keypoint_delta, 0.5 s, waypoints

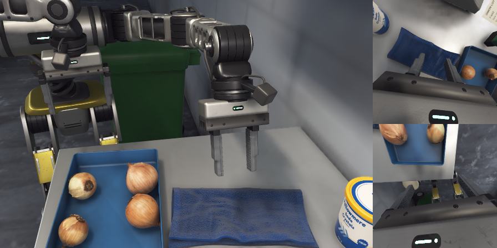R -228 339 591, 0 100 0, -94 0 -35, 110. L 94 356 409, 9 92 -38, -97 0 -23, 50. Camera 1390, 1 55 84, 100 -2 0

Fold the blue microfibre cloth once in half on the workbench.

R500500500 L477525491544498497503496508
